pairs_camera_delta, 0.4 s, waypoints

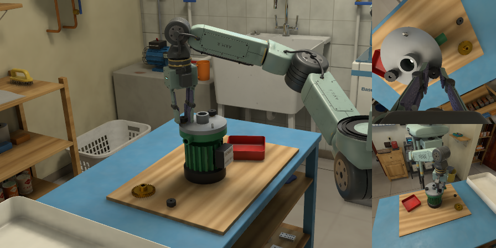R -8 -24 1348, 6 93 36, -92 19 -34, 23. Base. Camera 676, -6 -93 -37

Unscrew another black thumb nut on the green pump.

position x=+0 y=+0 z=+0 rotation rx=-3.2 ry=-51.8 rz=-20.4 grip=-23 | base forward=+0 left=+0 turn_left=+0.0
